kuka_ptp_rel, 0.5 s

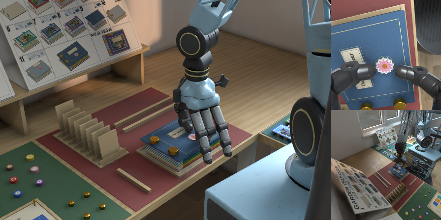R joints 27 15 32 143 -18 25 -151, 440 18 56, 0 0 -100, -99 15 0, 28, tips 0 -27 158, 30 108 169, 0 24 160, -30 107 170. Torso joints 361. Camera -335 735 747, 68 -54 -50, -62 -78 0

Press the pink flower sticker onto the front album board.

PTP_REL {A1 0.14, A2 -0.17, A3 0.13, A4 -0.01, A5 0.24, A6 0.14, A7 -0.23}
SET_thumb({thumb_x 0.0, thumb_y 0.9, thumb_z -0.1})
SET_index({index_x 0.0, index_y 9.9, index_z -8.0})
SET_ring({ring_x 0.0, ring_y 11.5, ring_z -9.4})
